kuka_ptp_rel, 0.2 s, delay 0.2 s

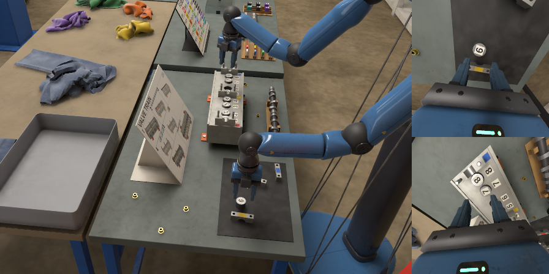R joints 45 27 86 0 -112 -90, 441 -576 208, 1 -2 -100, -71 70 -2, 46. L joints -14 25 66 0 -91 82, 571 94 80, 0 1 -100, -93 37 1, 46. Torso joints 806. Base. Camera 947 931 1057, -21 -75 -63, -97 24 4

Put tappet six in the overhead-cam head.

R: PTP_REL {A1 0.05, A2 0.04, A3 -0.10, A4 0.02, A5 0.05, A6 -0.04}
L: PTP_REL {A1 -0.32, A2 -0.19, A3 0.02, A4 -0.25, A5 0.44, A6 0.73}
